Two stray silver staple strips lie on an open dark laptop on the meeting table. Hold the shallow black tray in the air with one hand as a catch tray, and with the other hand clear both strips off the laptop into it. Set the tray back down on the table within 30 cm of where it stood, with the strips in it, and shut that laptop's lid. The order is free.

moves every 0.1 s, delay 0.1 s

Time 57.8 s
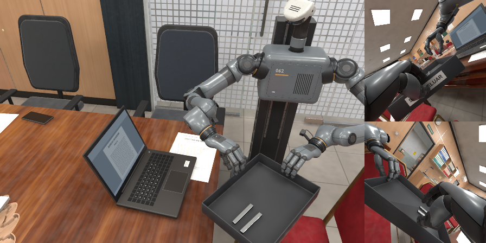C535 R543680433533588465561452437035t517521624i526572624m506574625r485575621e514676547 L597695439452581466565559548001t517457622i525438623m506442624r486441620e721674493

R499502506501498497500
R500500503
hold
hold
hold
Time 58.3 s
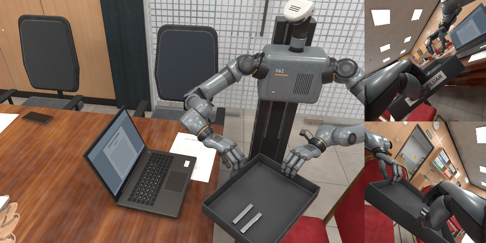C535 R543681435538586467561450439038t517520623i526574624m506574625r485575621e515678548 L597695439452581466565559548001t517457622i525438623m506442624r486441620e721674493

R501507496500500502500 L500498501498500502500
R502514492499499504500 L500498501497500503500
R502520494 L501499500497500504500
R501523498 L501499500497500504500
R500521501 L501499501497500503500
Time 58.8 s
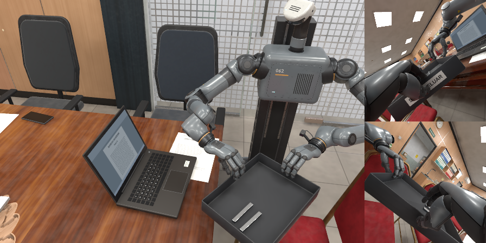C535 R544688433535588467563452439038t517520623i526574624m506574625r485575621e516679547 L597695439450579465564561547001t517457622i525438623m506442624r486441620e722675493

R500516501
R500509501 L500498500497500502500
hold
hold
L501499501
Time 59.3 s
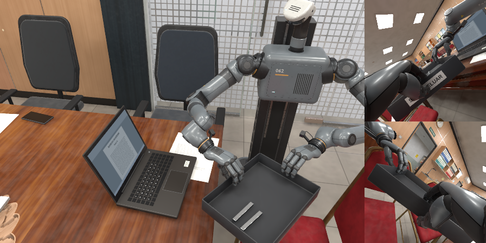C535 R544694433535587467563452439038t517520623i526574624m506574625r485575621e517682548 L597695439449578463563563546001t517457622i525438623m506442624r486441620e722676494

Rt500502500i500498500m500496499r500497500
Rt500505500i500496500m500494499r500494500
hold
Rt500504500i500496500m500495500r501494500
Rt500503500i500496500m500496500r501494500
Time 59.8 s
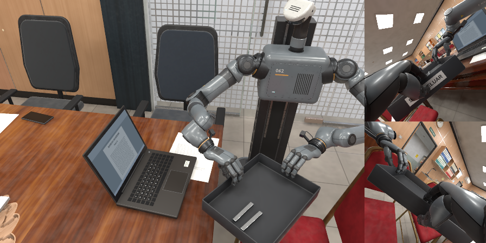C535 R544694433535587467563452439029t517524623i526570624m506569624r485569621e517682548 L597695439449578463563563546001t517457622i525438623m506442624r486441620e722676494

Rt500503500i500496500m500496500r501494500
Rt500503500i500496500m500496500r501494500
Rt500504500i500496500m500496500r501494500
Rt500504500i500496500m500496500r501494500
Rt500504500i500496500m500496500r501494500
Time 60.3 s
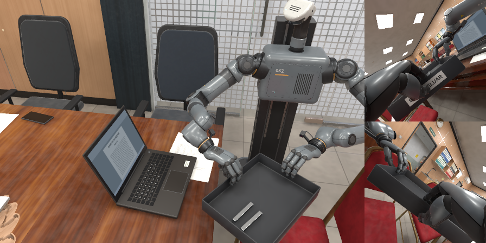C535 R544694433535587467563452439018t517528623i525564624m506562624r486560621e517682548 L597695439449578463563563546001t517457622i525438623m506442624r486441620e722676494

Rt500504500i500496500m500496500r501494499
Rt500504500i500496500m500496500r500495499
Rt500504500i500496500m500495500
Rt499500500i500496500m500495500r500499500
Rt500499500i500495500m500495500
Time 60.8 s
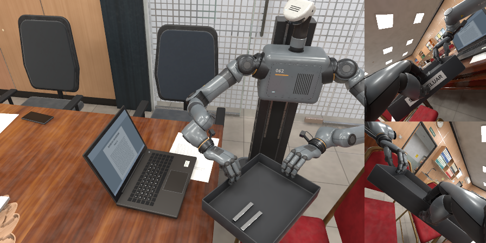C535 R544694433535587467563452439007t517533624i524558625m506556624r487553621e517682548 L597695439449578463563563546001t517457622i525438623m506442624r486441620e722676494

Ri500495500m500496500
Ri500495500
Rt500509498i500498499m500499499
Rt501516495i500495497m500498498r500498499
Rt502521493i499492496m500497498r500497499
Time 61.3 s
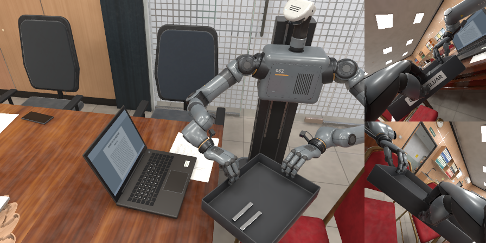C535 R544694433535588467563452439003t517533624i524554625m506552624r487553621e517682548 L597695439449578463563563546001t517457622i525438623m506442624r486441620e722676494

Rt502518494m500495497
hold
Rm500494497
Ri499492497
hold
Rt503521492i499490496m500494497r500496498 Lt503478490i499513496m500510495r500504498
Rt505532485i499483492m500490495r500494497 Lt501492497i500505499m500504498r500501499
Rt505537481i498481490m500489494 Lt500501500i500499500m500499500r500499500
Ri498480490m500488494 Lt500501500m500499500r500499500
Lt500501500i500499500m500498500r500498500
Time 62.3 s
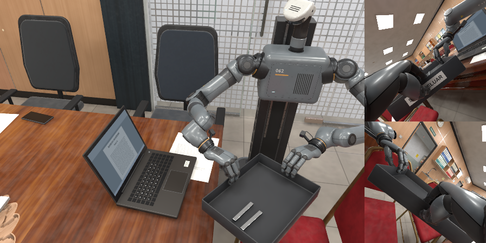C535 R544694433535588467563452439000t517536623i524553624m506552624r487552621e517681548 L597695439449578463563563545004t517459623i525436624m506441624r486440620e722677494

Lt500501500i500499500m500498500r500498500
Rt506537481 Lt500507500i500495500m500494500r499494500
Lt500518500i501487500m500489500r499489501
Lt500520500i501484500m500488500r499488501
Lt500513500i501491500m500492500r499492501
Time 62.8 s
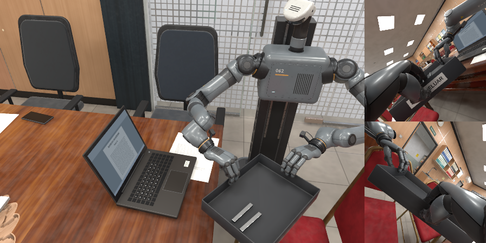C535 R544695433534588468564453439000t516536623i524553624m506551624r487552621e517681548 L597695439448577462562564545019t517468623i526430624m506434625r486433620e722677495

Li500499500r500497500
Li500504500
Li500504500
Li500504500
hold
